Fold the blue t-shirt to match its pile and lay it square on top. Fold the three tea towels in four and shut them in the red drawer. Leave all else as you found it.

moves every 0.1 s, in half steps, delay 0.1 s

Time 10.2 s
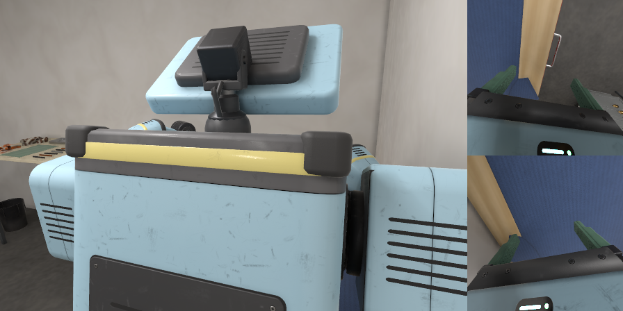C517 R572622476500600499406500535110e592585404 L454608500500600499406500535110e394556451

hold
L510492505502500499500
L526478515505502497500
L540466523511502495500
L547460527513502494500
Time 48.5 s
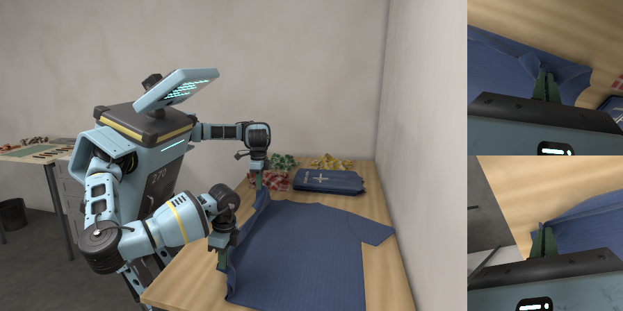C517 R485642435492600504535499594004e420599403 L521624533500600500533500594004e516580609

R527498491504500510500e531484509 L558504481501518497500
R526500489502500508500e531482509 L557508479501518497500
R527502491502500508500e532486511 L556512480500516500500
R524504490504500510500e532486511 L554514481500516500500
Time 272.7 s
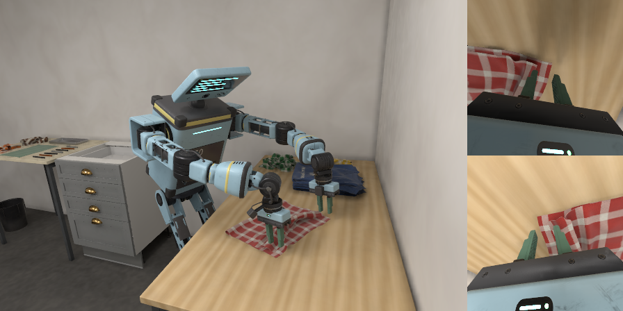C517 R530653474508599492432511572030e453584503 L587653527509599492568489428030e558581603

R502526503 L503524498
R500520500 L502518499
R499516505 L497514499
R495508510 L496508505
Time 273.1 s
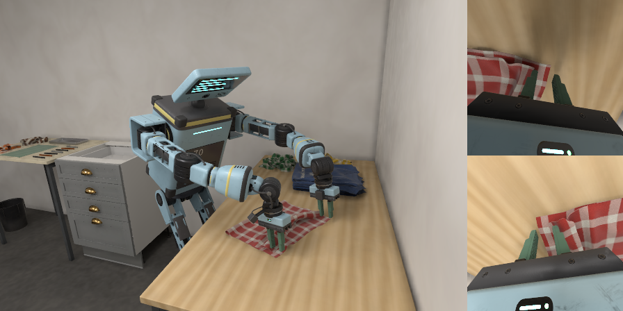C517 R530657475508599491432512572030e453586503 L587657527509599492568488428030e558584602

R487504517e481492484 L492502510
R480502524 L484500517
R473498528 L479498522
R469500533 L476500526
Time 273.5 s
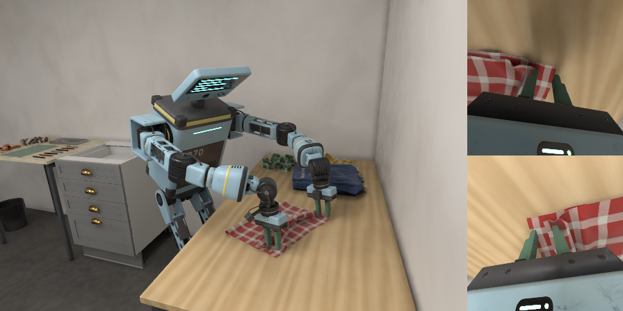C517 R526658480508599491432512572030e447585498 L584657530509599492568487428030e562583608

R469500533 L477500524
R476502526 L481502519
R486500516 L487500513
R495492503503500505500 L496494505504500502500
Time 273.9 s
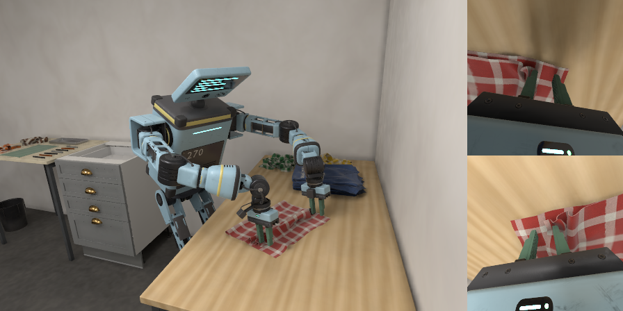C517 R520658486509599491432512572030e441585495 L580657535509599492568487428030e565582613

R501482490506500506500 L504488500506500506500
R507484484509500506500 L509488495507500507500
R511490479507500507500 L510494494507500507500
R516496476506500506500 L511498491506500506500
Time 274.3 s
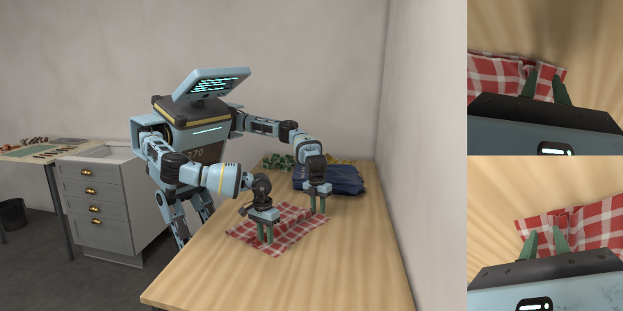C517 R521655484504600496431506572030e443584496 L581655534505600496569493428030e564581611

R518502472505500504500 L515502491505500504500
R521506469505500504500 L516504488505500504500
R523508469 L515506486504500502500
R515506479501500502500 L509504492501500502500
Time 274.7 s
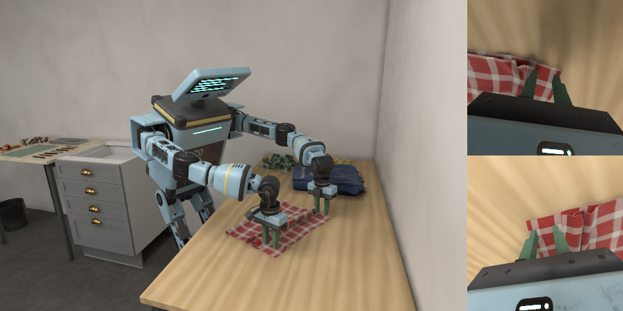C517 R525655477501600500431500573030e452585502 L585656531501600500569499428030e559583604

hold
hold
hold
R501506497 L500506500
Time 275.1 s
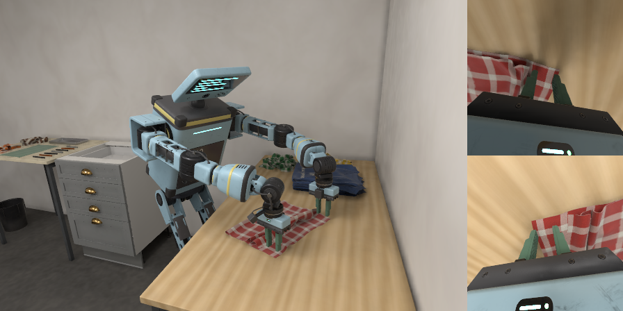C517 R527656475500600500431500573030e458586507 L585656531501600500569499428030e556584601

R502514499 L502514499
R501514502 L500514500
R500508500 L500508500
L500502500
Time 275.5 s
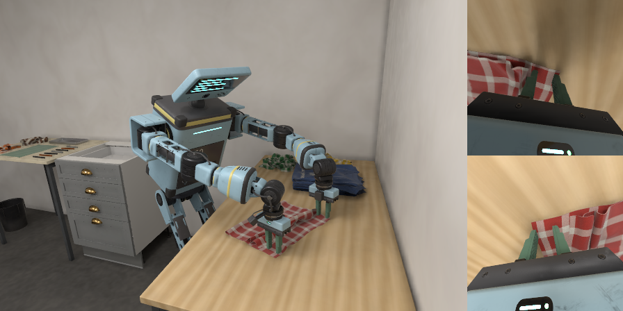C517 R527658475500600500431500573030e459587508 L586658531501600500569499428030e555586600

hold
L500500500
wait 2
R500504500 L500502500
R500506500 L500506500
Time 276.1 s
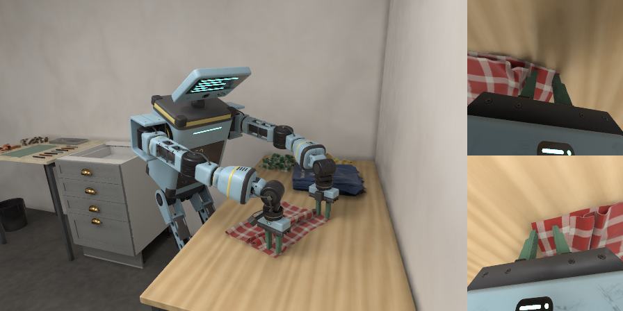C517 R527658475500600500431500573030e459587508 L585659531501600500569499428030e555586600

R500506500 L500506500
R500506500 L500506500
R500506500 L500506500
R500506500 L500506500
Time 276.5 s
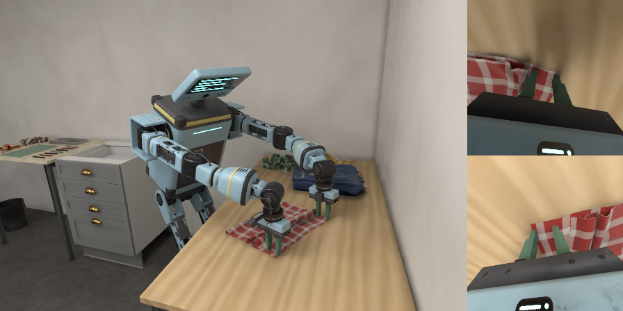C517 R527660475500600500431500573030e459588509 L585660531501600500569499428030e555586600

hold
hold
hold
R502504499 L500506500
R502506499
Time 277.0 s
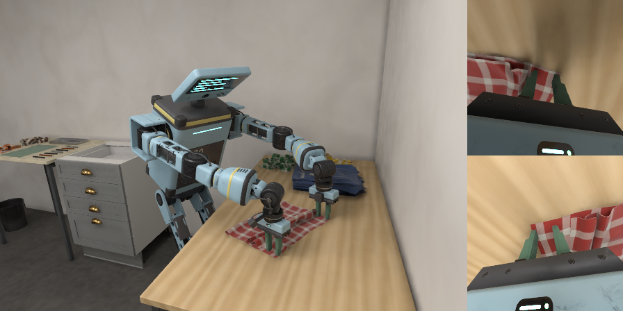C517 R527660475500600500431500573031e460588510 L585660531501600500569499428030e555587600

hold
hold
hold
R498506501500500500491 L498508501500500500491
R496506505 L495506503
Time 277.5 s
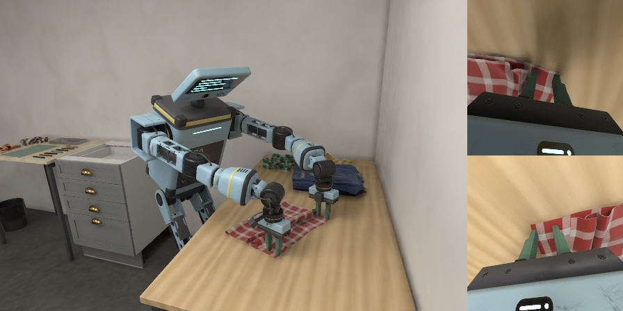C517 R527660475500600500431500573030e460588509 L585660531501600500569499428030e555587600

R494506506500500500491 L494506506500500500491
R494506506500500500491 L495506508500500500491
R494506506 L495506508500500500493
R493506507500500500494 L494506506500500500495
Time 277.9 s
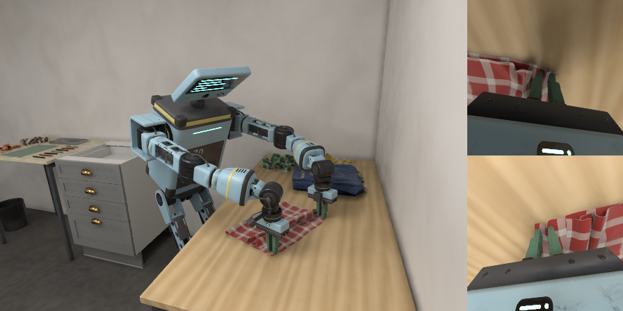C517 R525660477500600500431500573013e456588506 L584660532501600500569499427008e557586603

R494506506 L494506506500500500497
R497506502500500500497 L498506504500500500497
hold
hold
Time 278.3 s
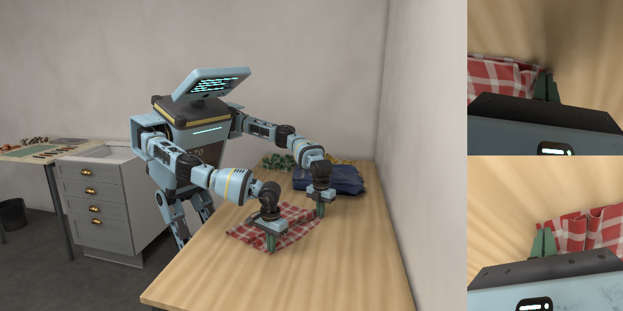C517 R525660477500600499431501573002e454588504 L583660533501600499569499427002e559586604

hold
hold
R499468498499498498500 L500466500
R499428498496498498500 L499426498498500497500
R498406497494500494500 L498406497494500494500
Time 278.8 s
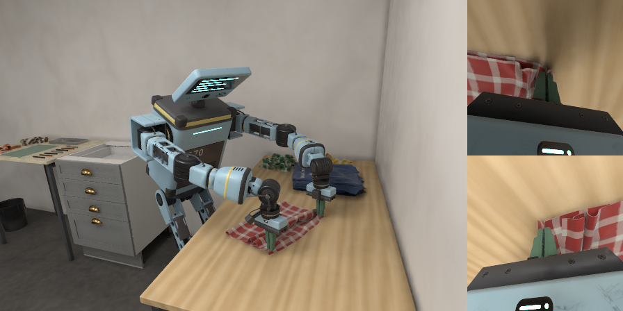C517 R525652477502600498431503572002e451584501 L583652533502600499569497428002e561582607

R497412499494500494500 L497414499494500494500
R498416497493500493500e472452477 L501418497491500494500e520450525
R501420497492500491500 L500418496490500492500
R499422498489500490500 L499420498489500490500
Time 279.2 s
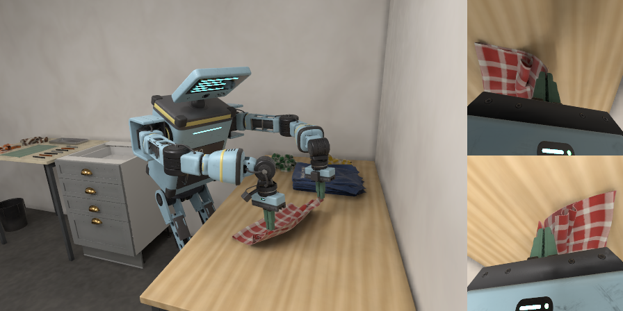C517 R524634476508599492431511572002e444574496 L583633532508599492568489428002e566571612

R499422498488500488500 L499422498488500488500
R499422498487500487500 L501424497487500487500
R500426496487500487500 L500426496487500487500e507458524
R500426496486500485500e472462489 L501426497484500486500
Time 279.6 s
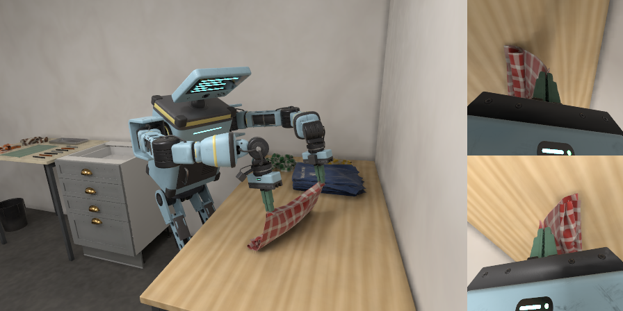C517 R524616476517597482433525570002e438566492 L583616531518597483567475430002e568562618

R500424496484500486500e474460492 L500426496484500486500
R499426498484500486500e475464494 L501426497484500486500
R501426497487500487500e479466496 L500426496487500487500
R500426496487500487500 L500426496487500487500
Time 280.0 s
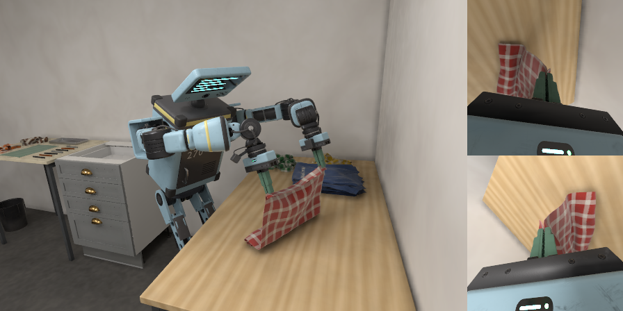C517 R524599475527592471436540566002e432558491 L583599531528592472563460434002e569554624

R500426493487500487500 L501426495487500487500
R504426491485500488500 L505424492487500487500
R505426490485500488500 L505426490485500488500
R507426489487500487500 L509428488485500488500e494472509
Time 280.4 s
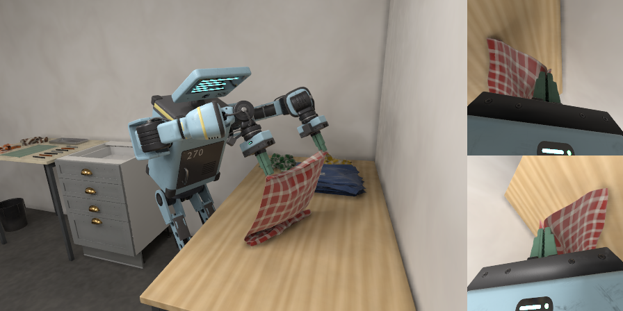C517 R525583473536585462441552561002e430552491 L584583529536585462559448438002e568548626

R509426485487500487500 L512426485487500487500e490470504
R511426484485500488500 L511426484486500485500e490472499
R514426484484500486500 L513428483486500485500e490476499
R516426483486500485500 L514426484487500487500e488474496
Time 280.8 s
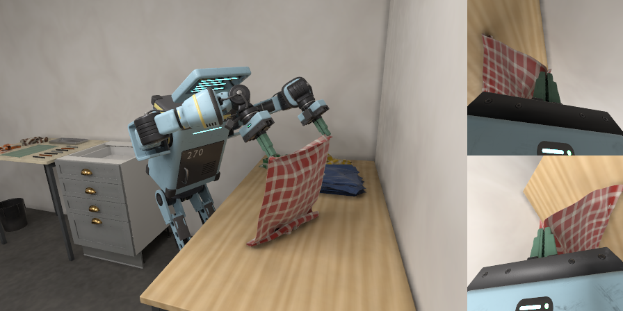C517 R527568470543578455446563556002e429547492 L586568526544578455554437444002e567543626

R515428482487500487500 L514428484487500487500e488476496
R513424483485500488500 L515424482485500488500e487476494
R513426483485500488500 L516426483485500488500e487478494
R513426483487500487500 L514426484487500487500
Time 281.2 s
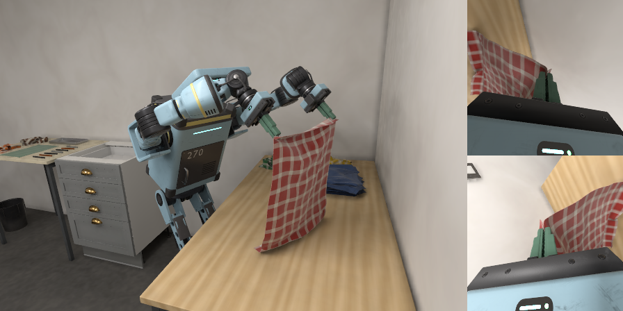C517 R531550466551567446453574548002e430540495 L590550522551567447546426451002e563537625

R511426484487500487500e504472514 L512426485487500487500
R511422487487500487500 L511424484487500487500
R511422487487500487500 L511424484487500487500
R511426484488500488500 L512426485488500488500
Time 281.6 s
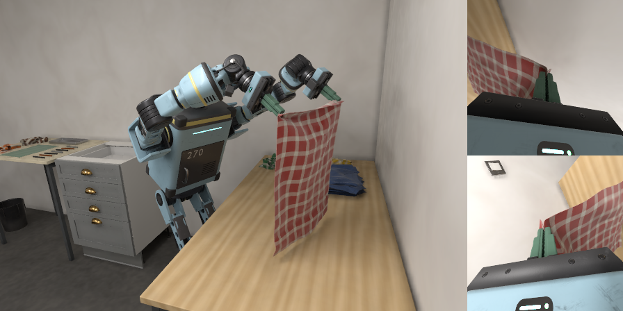C517 R533533462558557441461583541002e432535499 L592533518557557441539418459002e559532622

R511428484487502489500 L511428487488500488500
R506456491 L507454493
R502486499 L503486498496500498500
hold
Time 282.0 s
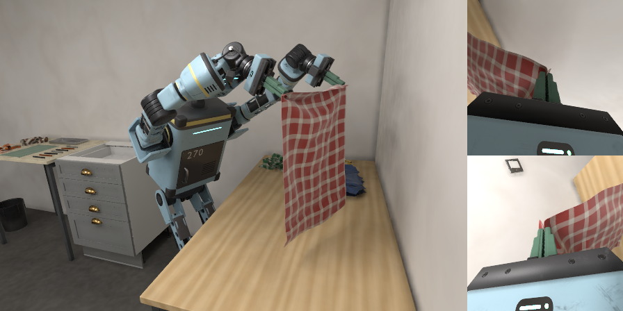C517 R535523460559550437465586536002e435532502 L594523516560550438535414463002e557529620

hold
hold
R500500500
hold
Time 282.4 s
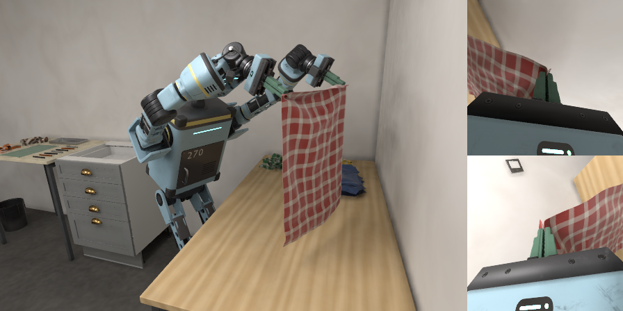C517 R535523460559550437465586536002e435532502 L594523516560550437534413464002e557530620

hold
hold
hold
hold
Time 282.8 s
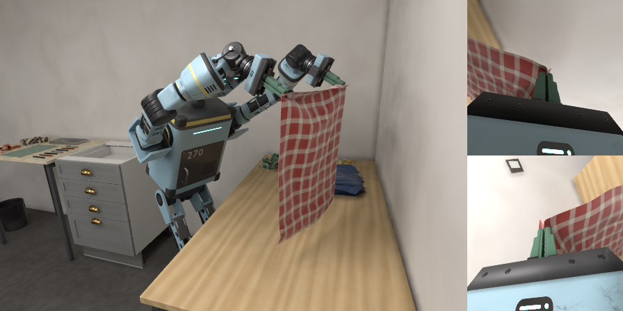C517 R535523460559550437465586536002e435532502 L594523516560550437535414464002e557530620

hold
hold
hold
hold
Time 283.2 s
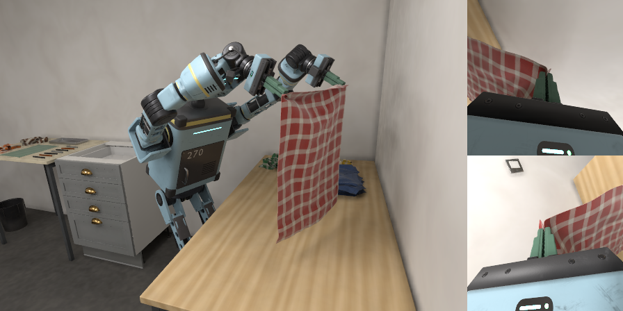C517 R535523460559550437465586536002e435532502 L594523516560550437535414464002e557530620

hold
hold
hold
hold
